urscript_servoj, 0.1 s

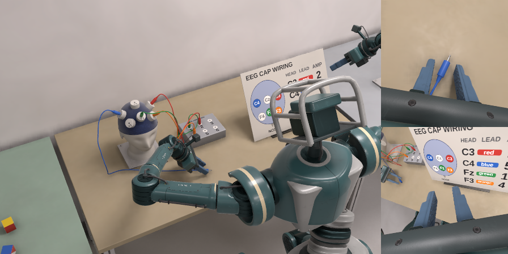R joints 133 87 -83 105 -60 93 11, 370 -369 1124, 53 45 -71, 42 -87 -24, 27. L joints 91 58 -106 100 -52 60 -78, 429 175 782, -14 -62 -77, -97 23 -1, 33. Torso joints 248. Base. Camera -714 753 2116, 69 -32 -66, -45 -89 -3
servoj([2.3263, 1.5223, -1.4497, 1.8388, -1.0555, 1.6293, 0.1970]) # right
rq_move(192) # right
servoj([1.5877, 1.0151, -1.8475, 1.7422, -0.9102, 1.0517, -1.3540]) # left
rq_move(178) # left
set_torso([0.248])
set_base([0.000, 0.000, 0.0000])

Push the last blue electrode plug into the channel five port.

servoj([1.5834, 1.0142, -1.8481, 1.7402, -0.9118, 1.0477, -1.3567]) # left
